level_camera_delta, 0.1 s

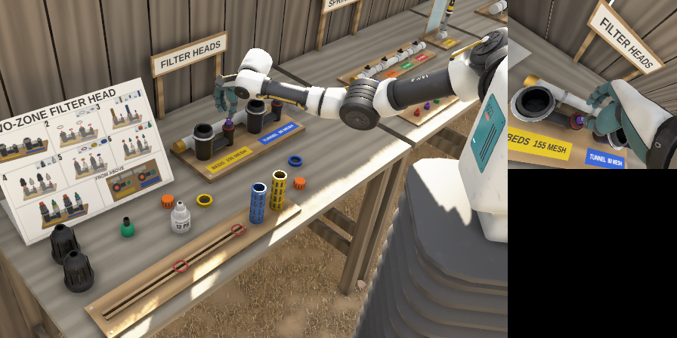R -26 859 1274, 0 100 -1, -60 1 80, 25, tips 15 27 124, 24 67 125, 6 67 125, -10 40 64, -22 40 57. Base. Camera 987, 4 65 76, 100 -6 0

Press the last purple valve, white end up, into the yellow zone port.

R497506504500500500500t500499500i500500500m500501500r500500501l500500500
